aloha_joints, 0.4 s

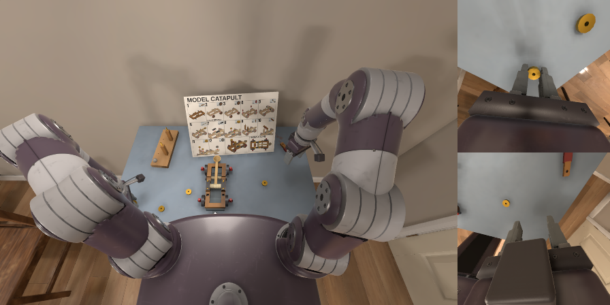R joints 12 14 31 104 0 31 -44, 395 -259 172, 0 0 -100, 52 -85 -1, 53. L joints 48 23 50 101 -5 6 74, 249 405 38, -1 1 -100, -88 -47 0, 25. Torso joints 746. Base. Head 0 57. Camera 11 2 808, 54 0 -84, 0 -100 0
[0.845, 0.405, 0.869, 1.770, -0.082, 0.096, 1.294, 0.26, 0.212, 0.241, 0.547, 1.820, 0.009, 0.538, -0.770, 0.56, 0.746, 0.000, 0.000, 0.000, 0.000, 1.001]

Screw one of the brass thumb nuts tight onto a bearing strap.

[0.533, 0.235, 0.941, 1.909, -0.046, 0.055, 1.658, 0.01, 0.211, 0.241, 0.547, 1.820, 0.009, 0.537, -0.770, 0.56, 0.746, 0.000, 0.000, 0.000, 0.001, 1.001]
